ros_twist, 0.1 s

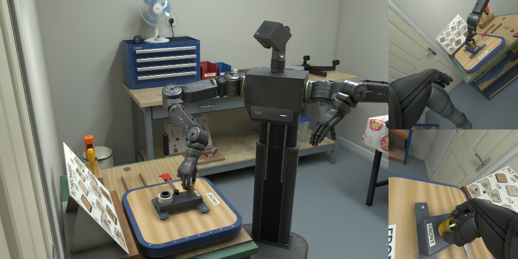R 567 -219 149, -3 0 -100, 100 -9 -3, 25, tips 14 19 105, 19 57 105, 5 57 105, -9 36 47, -18 35 42. L 430 251 369, 0 0 -100, -71 70 0, 81, tips 13 10 103, 18 -89 104, 3 -90 105, -11 -90 102, -24 -88 86. Base. Camera 1728 308 890, -85 -37 -36, -39 92 -1

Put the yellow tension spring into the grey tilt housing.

right_twist: {linear: {x: 0.000, y: 0.004, z: -0.013}, angular: {x: 0.00, y: 0.00, z: 0.00}}
right_gripper: {position: 0.010}
right_thumb: {thumb_x: 0.000, thumb_y: 0.000, thumb_z: 0.000}
right_index: {index_x: 0.000, index_y: 0.000, index_z: 0.000}
right_middle: {middle_x: 0.000, middle_y: 0.000, middle_z: 0.000}
right_ring: {ring_x: 0.000, ring_y: 0.000, ring_z: 0.000}
right_little: {little_x: 0.000, little_y: 0.000, little_z: 0.000}
left_twist: {linear: {x: 0.000, y: 0.000, z: 0.000}, angular: {x: 0.00, y: 0.00, z: 0.00}}
left_gripper: {position: 0.081}
left_thumb: {thumb_x: 0.000, thumb_y: 0.000, thumb_z: 0.000}
left_index: {index_x: 0.000, index_y: 0.000, index_z: 0.000}
left_middle: {middle_x: 0.000, middle_y: 0.000, middle_z: 0.000}
left_ring: {ring_x: 0.000, ring_y: 0.000, ring_z: 0.000}
left_little: {little_x: 0.000, little_y: 0.000, little_z: 0.000}
cmd_vel: {linear: {x: 0.000, y: 0.000}, angular: {z: 0.00}}
